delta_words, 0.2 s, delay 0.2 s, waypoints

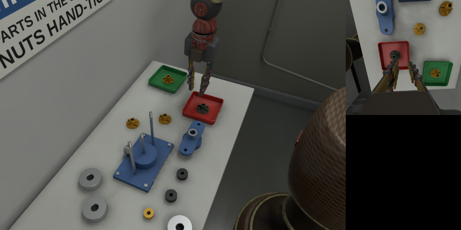R 83 585 675, -1 100 0, -91 -1 42, 28. Camera 670, 0 73 68, 100 0 0

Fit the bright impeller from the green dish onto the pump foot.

R left 69 away 88 tipright 1
